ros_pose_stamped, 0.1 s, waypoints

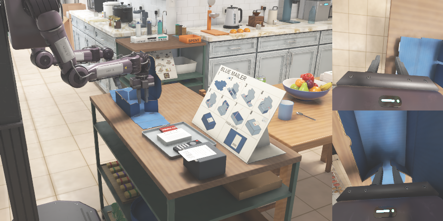R 506 -80 931, 1 0 -100, 100 -1 1, 26. L 501 296 899, 27 1 -96, 0 -100 -1, 43. Base. Camera -99 -1612 1545, 40 84 -38, 90 -43 -1
right_pose: {position: {x: 0.5055, y: -0.0798, z: 0.9308}, orientation: {x: 0.711, y: 0.703, z: 0.007, w: 0.003}}
right_gripper: {position: 0.0259}
left_pose: {position: {x: 0.5009, y: 0.2960, z: 0.8990}, orientation: {x: -0.990, y: 0.000, z: -0.138, w: 0.003}}
left_gripper: {position: 0.0433}
base: {forward: 0.0000, left: 0.0000, turn_left: 0.000}

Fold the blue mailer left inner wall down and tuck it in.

right_pose: {position: {x: 0.5030, y: -0.0810, z: 0.9221}, orientation: {x: 0.712, y: 0.702, z: 0.002, w: 0.000}}
left_pose: {position: {x: 0.5018, y: 0.2837, z: 0.9191}, orientation: {x: -0.990, y: 0.002, z: -0.143, w: -0.001}}
left_gripper: {position: 0.0473}
base: {forward: -0.0002, left: -0.0004, turn_left: 0.000}
